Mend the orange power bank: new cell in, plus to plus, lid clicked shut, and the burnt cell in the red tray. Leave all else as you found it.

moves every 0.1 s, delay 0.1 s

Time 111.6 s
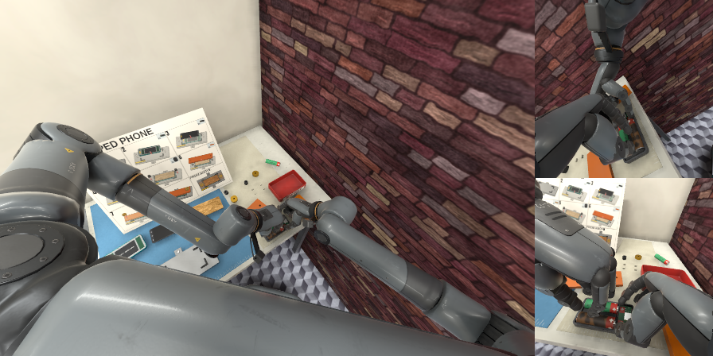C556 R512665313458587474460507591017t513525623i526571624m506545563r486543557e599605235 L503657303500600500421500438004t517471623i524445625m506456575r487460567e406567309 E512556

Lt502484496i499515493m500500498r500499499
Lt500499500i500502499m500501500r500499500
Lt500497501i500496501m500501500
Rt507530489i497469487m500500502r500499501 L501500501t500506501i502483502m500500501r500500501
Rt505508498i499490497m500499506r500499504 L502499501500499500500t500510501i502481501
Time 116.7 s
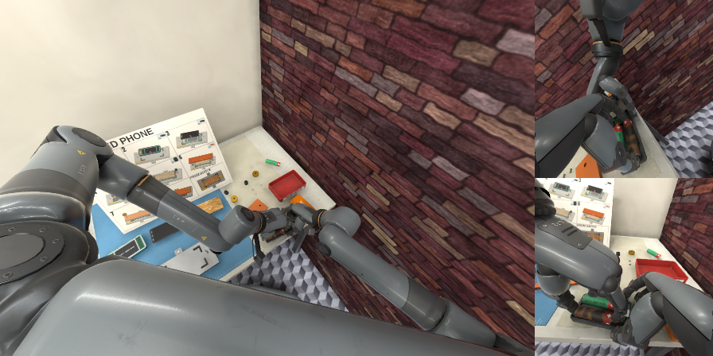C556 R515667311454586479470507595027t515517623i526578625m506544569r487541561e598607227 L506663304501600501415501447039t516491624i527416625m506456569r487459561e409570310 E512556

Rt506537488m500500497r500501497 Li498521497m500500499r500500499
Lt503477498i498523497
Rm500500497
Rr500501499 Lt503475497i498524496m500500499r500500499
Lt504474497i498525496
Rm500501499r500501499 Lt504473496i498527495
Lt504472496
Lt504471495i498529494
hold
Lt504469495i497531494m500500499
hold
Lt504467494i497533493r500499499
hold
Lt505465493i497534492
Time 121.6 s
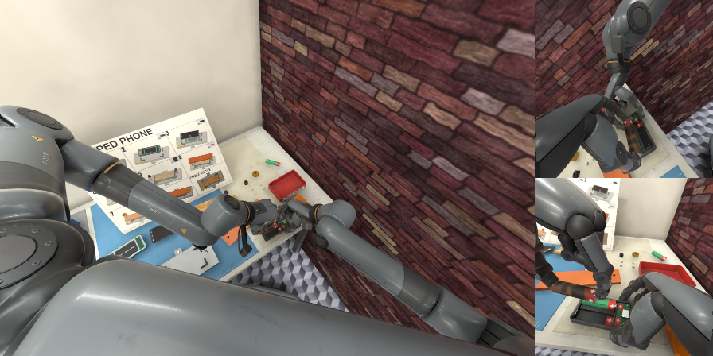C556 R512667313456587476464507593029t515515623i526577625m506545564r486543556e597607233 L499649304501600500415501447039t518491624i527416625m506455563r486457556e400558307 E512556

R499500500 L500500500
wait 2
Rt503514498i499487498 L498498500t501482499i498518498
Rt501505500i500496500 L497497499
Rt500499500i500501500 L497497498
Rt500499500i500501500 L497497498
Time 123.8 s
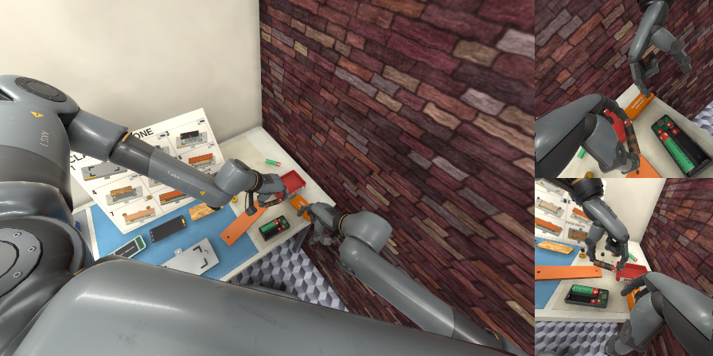C556 R532650302472596491483505598053t516499624i528593625m506544575r487540567e605599214 L505648328500600500410500457039t516491624i527416625m506455563r486457556e407549313 E512556

R538506472503512485500 L525502548500507499500e539490519
R535510473503511486500 L523502546501507500500
R530513477502509488500 L520503541501506500500
R523513483501506490500 L516501532501504500500
R516510489501504493500e497495489 L511501521500503500500
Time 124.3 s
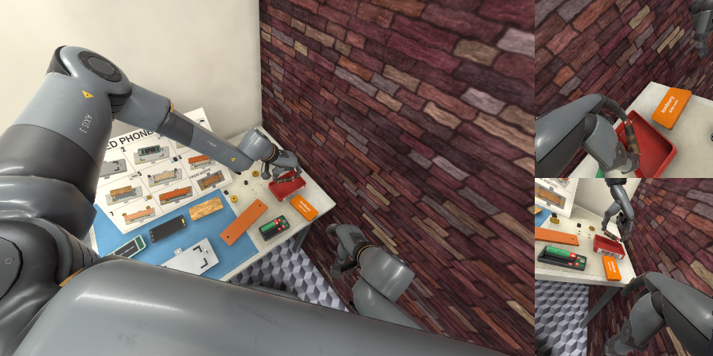C556 R551654289495600499503501600053t516499624i528593625m506544575r487540567e604592193 L518650352500600500405500469039t516491624i527416625m506455563r486457556e428544323 E512556

R507505494e499497495 L505500511
R502502498500501499500e499499499 L501500504
Re499500501 L499500500501500499500
hold
hold
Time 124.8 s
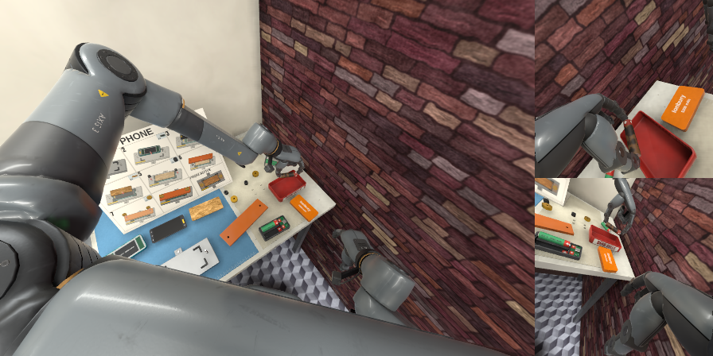C556 R554657287500600500506500600053t516499624i528593625m506544575r487540567e603591189 L520651356501600500404501472039t516491624i527416625m506455563r486457556e434544324 E512556

L502509495
L503518490
L501524492
L500524496
L500520498500500500500
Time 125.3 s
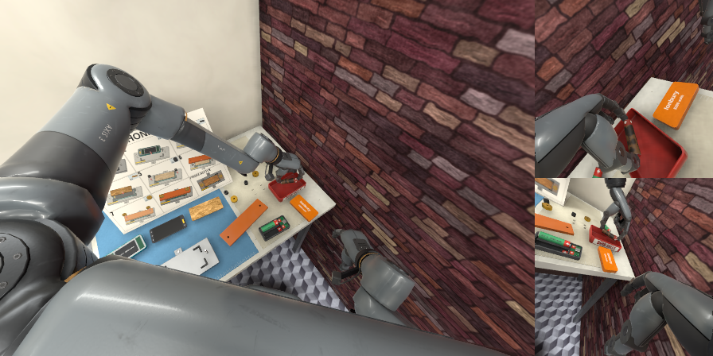C556 R554657287500600500506500600053t516499624i528593625m506544575r487540567e603591190 L520658353501600500404501472039t516491624i527416625m506455563r486457556e433551324 E512556

L500513500
L500506500
hold
L500500500
hold
Lt503486499i499514499
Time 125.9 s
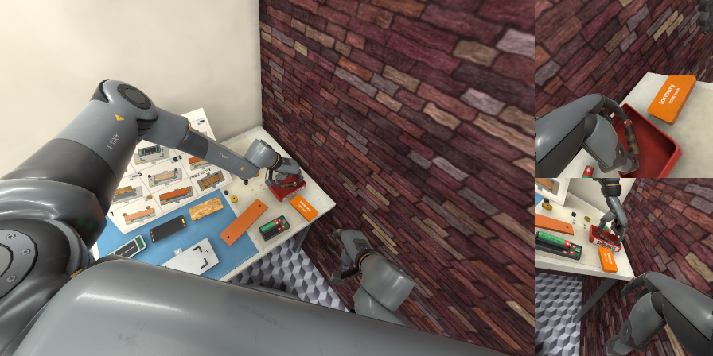C556 R554657287500600500506500600053t516499624i528593625m506544575r487540567e603591190 L520663353501600500404501471039t516491624i527416625m506455563r486457556e434557323 E512556

L500499500t501495500i500505500
L500498500t500501500i500499500
L500498500i500499500
Lt500502500i500498500
Lt500502500i500498500
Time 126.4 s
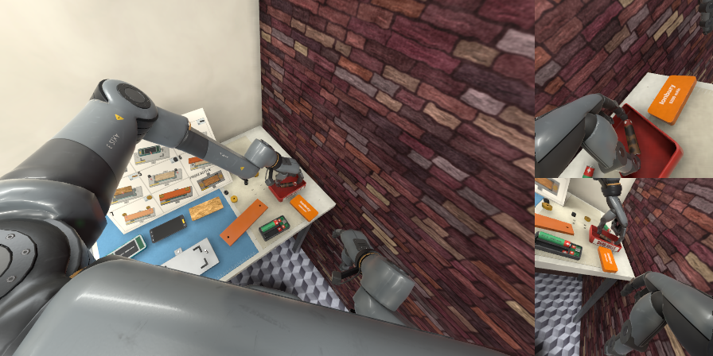C556 R554657287500600500506500600053t516499624i528593625m506544575r487540567e603591190 L520663353501600500404501471042t516493624i527414625m506455563r486457556e434557323 E512556

Lt500504500i500496500
Lm500501502r500501502
Lm500500506r500502506
Lm500500506r500503506
Lm500500506r500502507
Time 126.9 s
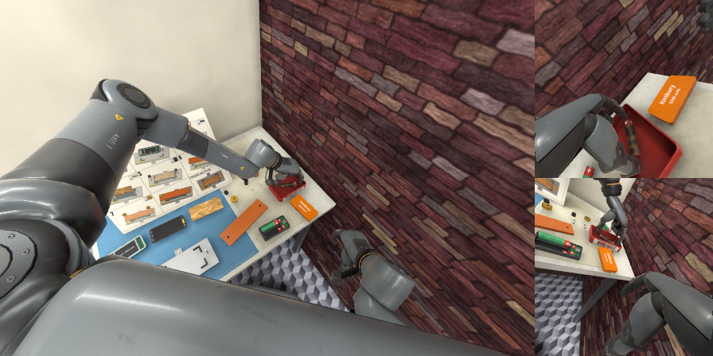C556 R554657287500600500506500600053t516499624i528593625m506544575r487540567e603591189 L520663353501600500404501471047t516497624i527410625m506456567r487459560e434557323 E512556

Lt501501500m500500506r500501505
Lm500500505
L500498500t501499500i500502500m500500504r500500502
L500487500t500493500i499508500
L499476502500501500500t500499500i500501500
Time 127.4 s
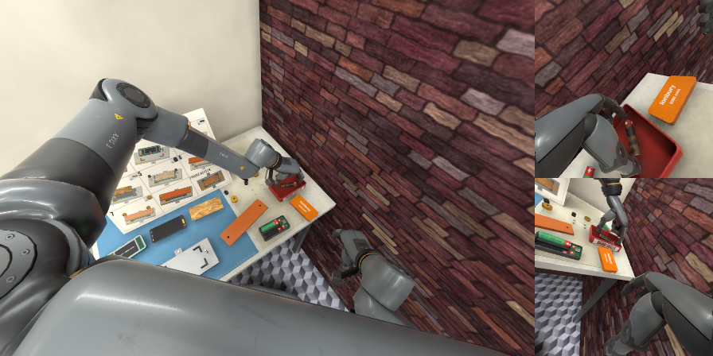C556 R554657287500600500506500600053t516499624i528593625m506544575r487540567e603591189 L520662353501600500404501471047t517497624i527411625m506456574r487460566e434556323 E512556

L495472510500505500500t500495500i500505500m500500499r500500499
L490473521500511501500t500501500i500502500m500500501r500499500
L484484535500518501500t500497500i500504500m500500501
Re501500500 L480496544500522500500i500504500m500500501r500500501e525501503
L480505544500522500500i500504500e521525502
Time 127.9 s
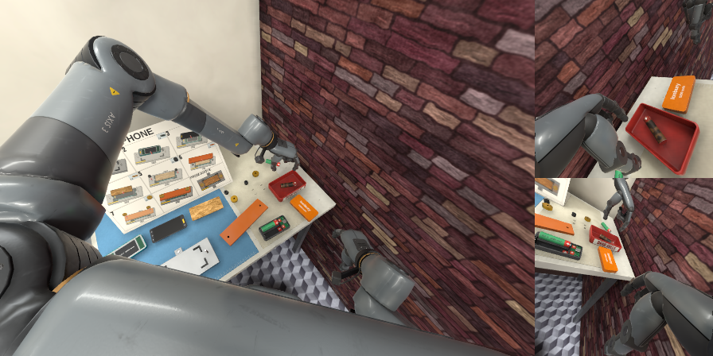C556 R554657287500600500506500600053t516499624i528593625m506544575r487540567e603591190 L515651365501600501400501491039t517493624i527417625m506456575r487459566e439542325 E512556

L481509537499520501500t500498500e518539499
L485508528500516501500t500498500e515540496
L489505519500511500500t500498500e512535494
L494501510500505500500t500497500
Lt499500500i500502500
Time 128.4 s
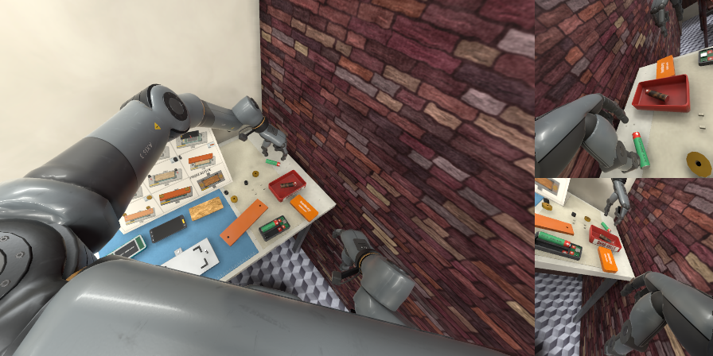C556 R554657287500600500506500600053t516499624i528593625m506544575r487540567e603591189 L507655380500600500402501521035t517490624i527421625m506456575r487460567e448559324 E512556

Lt500493500i499508499m500500498r500500498
Lt500499500i500499500m500500499r500500499
Lt500499500r500499500
Lm500500501r500500501
Li500499500
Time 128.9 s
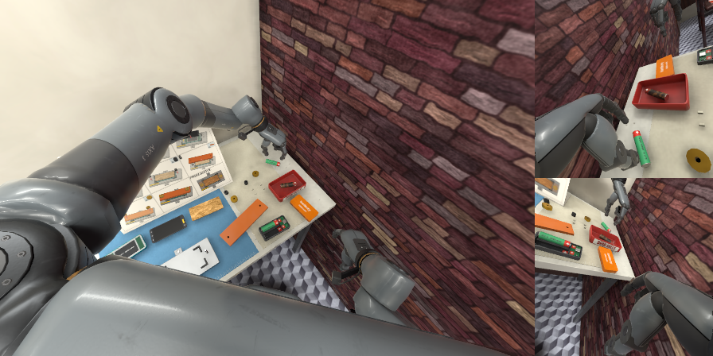C556 R554656287500600500506500600053t516499624i528593625m506544575r487540567e603591190 L507654380500600500402500521032t517487624i526421625m506456574r487459566e449560323 E512556

hold
L500500500
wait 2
L500508502
L500516504500499500500e507526492
L500518503500498500500e507530491
L500515503
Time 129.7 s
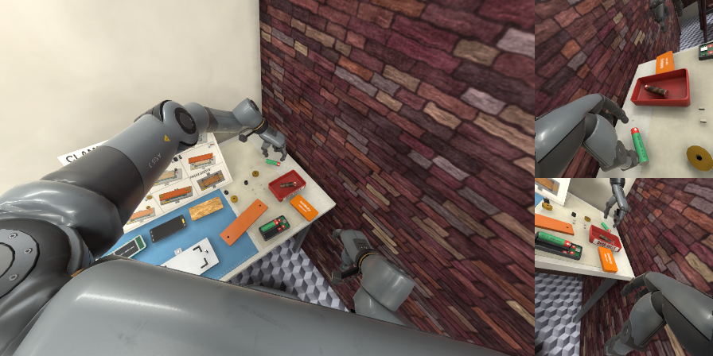C556 R554656287500600500506500600053t516499624i528593625m506544575r487540567e603591190 L507659382500600500402500519032t517487624i526421625m506456575r487460567e450566322 E512556

L500513501
L500510499
L500505499
hold
hold
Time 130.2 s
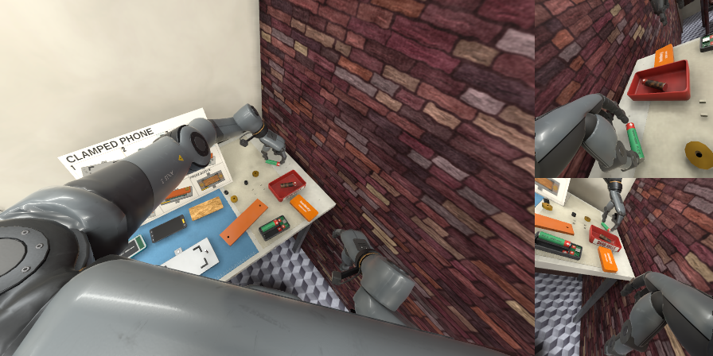C556 R554657287500600500506500600053t516499624i528593625m506544575r487540567e603591190 L507663382500600500402500519033t517488624i526421625m506456575r487460567e455577318 E512556

L500504500t500499500e503509495
L500505500e507513493
R500500500 Le504510494
Lt501499500
hold
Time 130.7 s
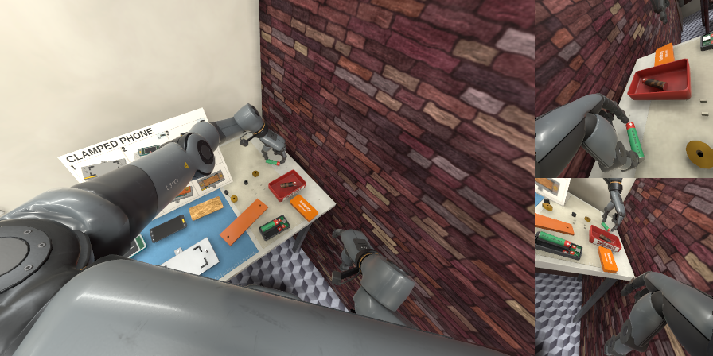C556 R554656287500600500506500600053t516499624i528593625m506544575r487540567e603591190 L507663383500600500402500518033t516488624i526421625m506456575r487460567e457580316 E512556

hold
Lt501495500i500502500
L500503498i500501500
hold
hold
hold
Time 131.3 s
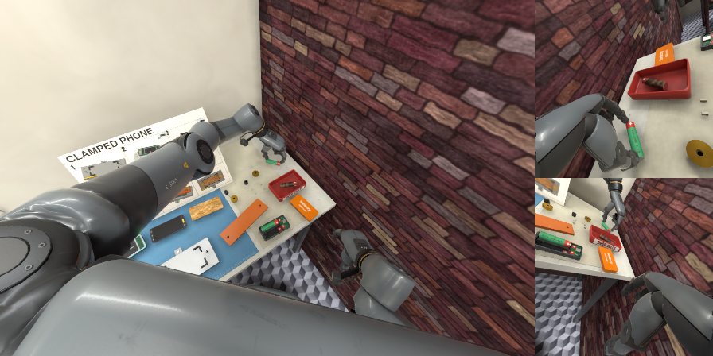C556 R554656287500600500506500600053t516499624i528593625m506544575r487540567e603591190 L507663383500600500402500518032t516487624i526421625m506456575r487460567e457580316 E512556

Lt501500500
Lt501494499i500507499m500500499r500500499
Lt501493499m500500497r500500498
Lr500500497
Lt501492500i500506500m500500497r500500497
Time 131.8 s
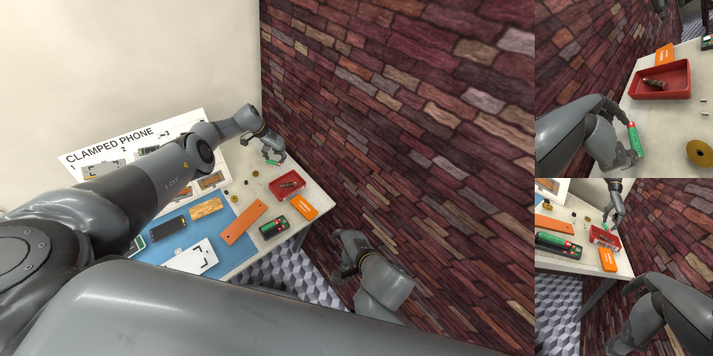C556 R554656287500600500506500600053t516499624i528593625m506544575r487540567e603591190 L507663383500600500402500518028t516484623i526424625m506456573r487460565e457580316 E512556

Lt501492500i499507499m500500497r500500497
Lt501491500i499508499m500500497r500500497
Lt501490499i499509498m500500497
Lt502488499i499510498m500500497r500499498
Lt502487498i499511498m500500497r500499498
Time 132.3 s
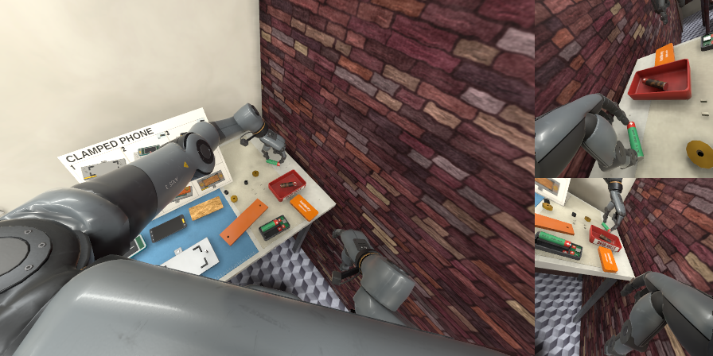C556 R554656287500600500506500600053t516499624i528593625m506544575r487540567e603591190 L507663383500600500402500518027t515484623i526425625m506456569r487460561e457580316 E512556

Lt502486498i499512498
Lt502485498i499513498m500500498r500499498
Lt503484498i499515497r500499498
hold
Lt503486498i499513497m500499498r500499498
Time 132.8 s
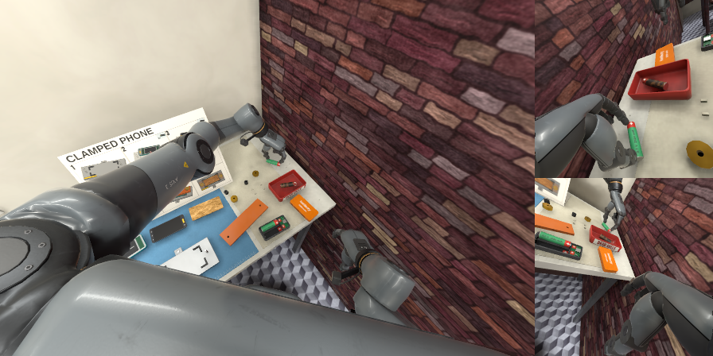C556 R554656287500600500506500600053t516499624i528593625m506544575r487540567e603591190 L507663383500600500402500518026t515483623i526425625m506456566r487458558e457580316 E512556

L498503498t503491499i500507499m500499499r500500499e495495503
L498495498t503494499i500505499m500500501r500501501e484477512
L499485499500499500500i500504499m500501503r500501503
L501476498t501494499i500505499m500501504r500501503
L500475492500497500500t500494500i500505500
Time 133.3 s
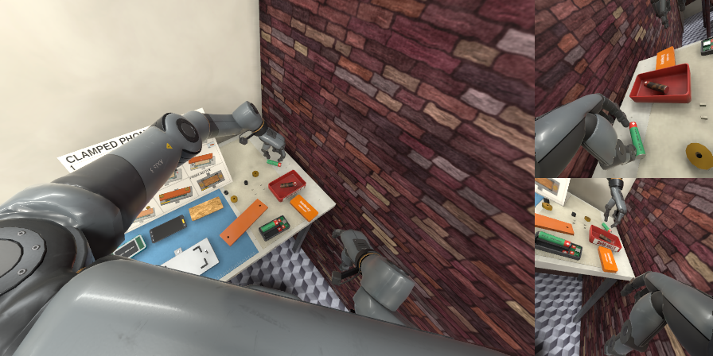C556 R554657287500600500506500600053t516499624i528593625m506544575r487540567e603591189 L507659382500600500402500518018t517477623i526430624m506456566r487458559e451572320 E512556

L500479481500494500500t499502501i500498501m500500508r500501507
L499485471499491500500t499499501i500500501
L499492465499489499500t500498501i500502501
L500497475500493499500i500503500
Lt500495500i500504500
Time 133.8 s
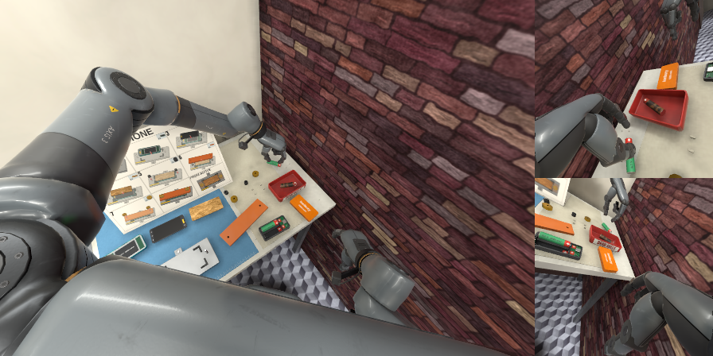C556 R554657287500600500506500600053t516499624i528593625m506544575r487540567e603591190 L506651370500600500400500504013t517474624i525433625m506456575r487460566e434552324 E512556

L501501499499500500500t500495500i500505500
hold
Lt500496500i500504500
Lt500496500i500505500
Lt500496500i500505500
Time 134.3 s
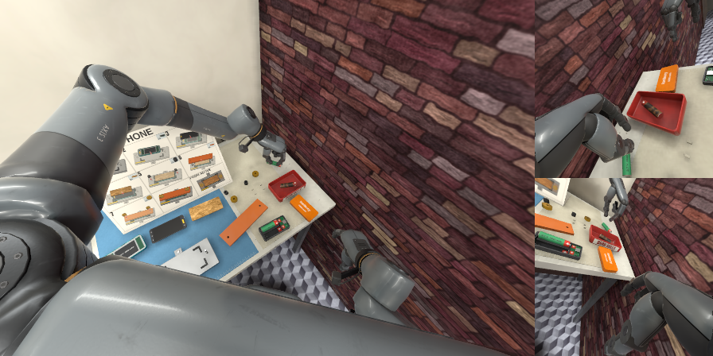C556 R554657287500600500506500600053t516499624i528593625m506544575r487540567e603591189 L507651369500600500400500503003t517467624i525439625m506456575r487460566e432551323 E512556

Lt500496500i500505500
Lt500496500i500505500
Lt500495500i500505500
L500500501t500505500i501495500
L500501505501501500500t500511500i501488500
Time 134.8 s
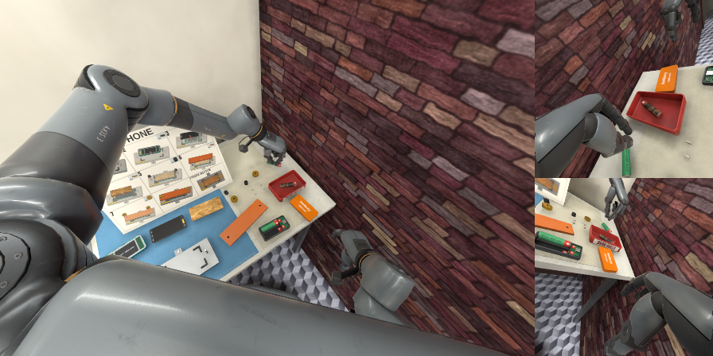C556 R554657287500600500506500600053t516499624i528593625m506544575r487540567e603591189 L507651369500600500400500503000t517461624i524446625m506456575r487460566e432551323 E512556

L500503508502502500500t500517500i502482500
L501504510502503500500t500519500i502481500
L501505510501503499500t500516500i502485500
L501505510502503499500
L501504510502503500500
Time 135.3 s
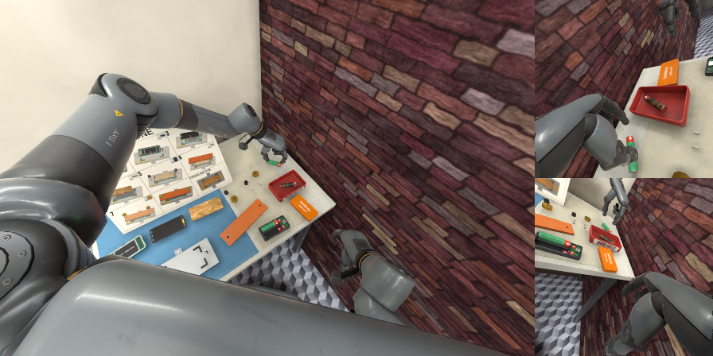C556 R554657287500600500506500600053t516499624i528593625m506544575r487540567e603591189 L507653373501600502400501508028t517484624i526423625m506456575r487460566e435554323 E512556

L500504511502503500500
L500505510501503500500
L500504510502503500500
L501503510502503500500
L501503508502502500500
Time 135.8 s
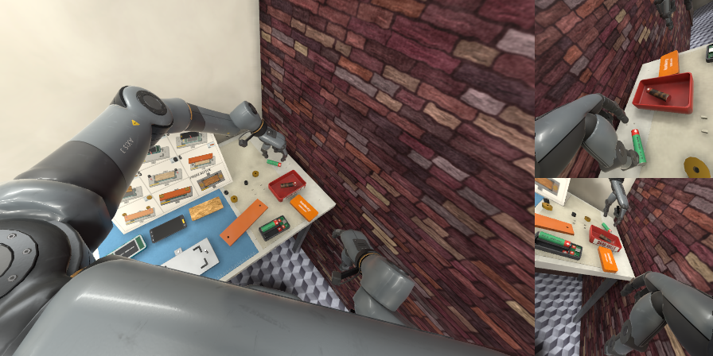C556 R554657287500600500506500600053t516499624i528593625m506544575r487540567e603591189 L507655379502600506401501513032t517487624i527421625m506456575r487460566e439560323 E512556

L500503505501502500500
L500501503
hold
L500500500
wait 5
L501505500500501500500t500502500i500498500
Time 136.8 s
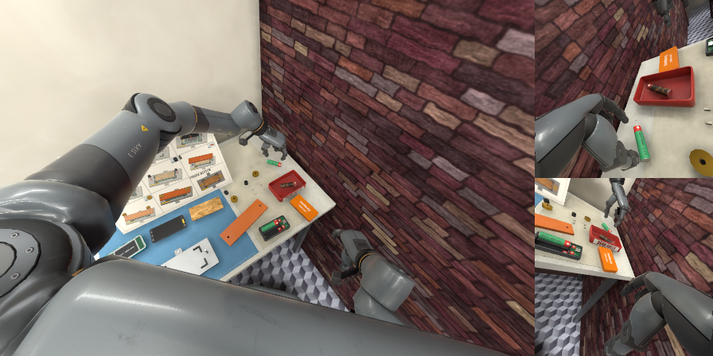C556 R554657287500600500506500600053t516499624i528593625m506544575r487540567e603591190 L508656381502600507401501516032t517487624i527420625m506456575r487460566e442563323 E512556

L501511500500502500500
L502512499
L501510500500501500500
L501508500
L500507500
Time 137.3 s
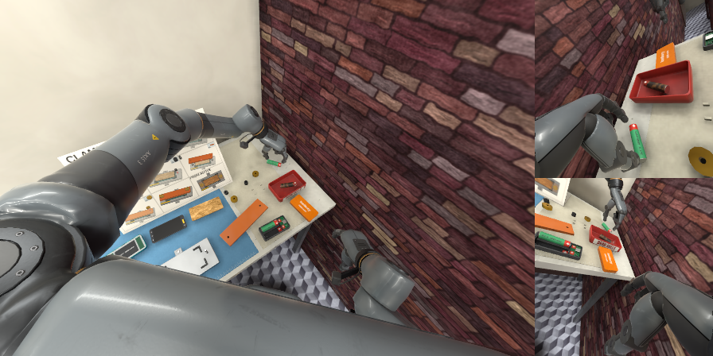C556 R554657287500600500506500600053t516499624i528593625m506544575r487540567e603591189 L508661381502600506402501518035t517489624i527419625m506456575r487460566e446568322 E512556

L500506500
L500506500
L500504500
hold
hold
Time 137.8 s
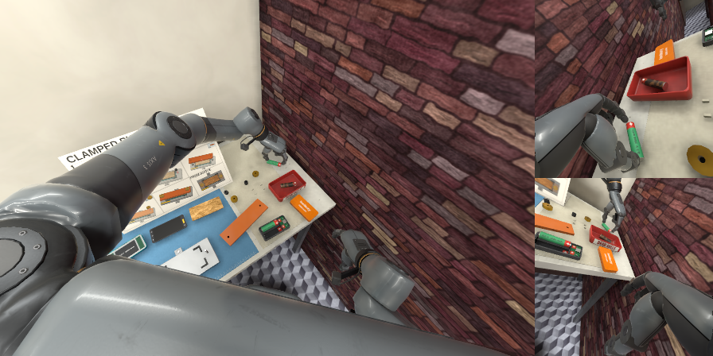C556 R554657287500600500506500600053t516499624i528593625m506544575r487540567e603591190 L508663381502600506402501518035t517489624i527419625m506456575r487460566e448571321 E512556

hold
L500502500t500495500i500505500
L500501500
Lt500495500i500505500
Lt500496500i499505500
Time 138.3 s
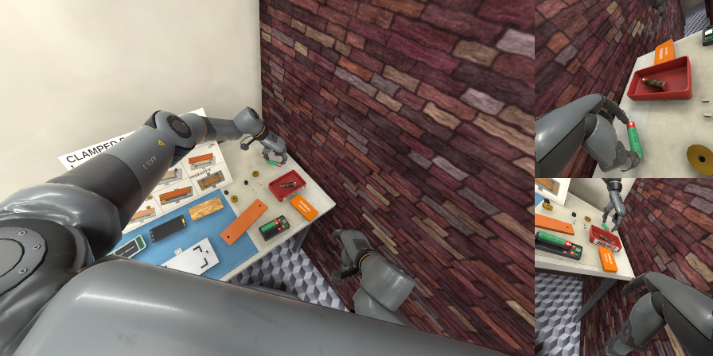C556 R554657287500600500506500600053t516499624i528593625m506544575r487540567e603591190 L508663382502600507402500518032t517487624i526423625m506456575r487460566e448571321 E512556

Li499505500
Lt500496500i499505500
Lt501495500i500501500
hold
Lt501495500
Lt500495500
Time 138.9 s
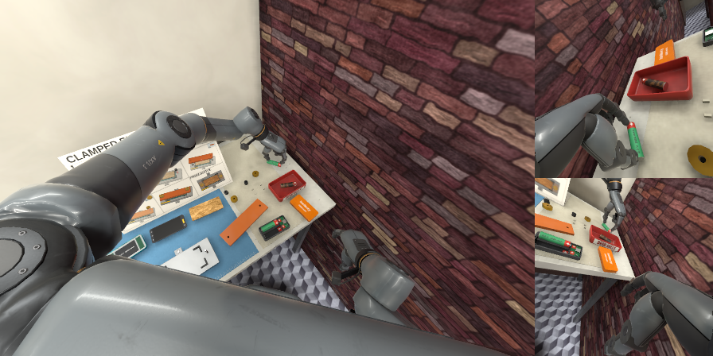C556 R554657287500600500506500600053t516499624i528593625m506544575r487540567e603591190 L508663382502600506402501518028t516485624i526425625m506456575r487460566e448571321 E512556

hold
Lt501495500
Lt501495499i499506499
Lt502487498i499514497m500500497r500500498
Lt502480496i498521495r500500497
Lt502478496i498521494m500500497
Lm500500497r500500497
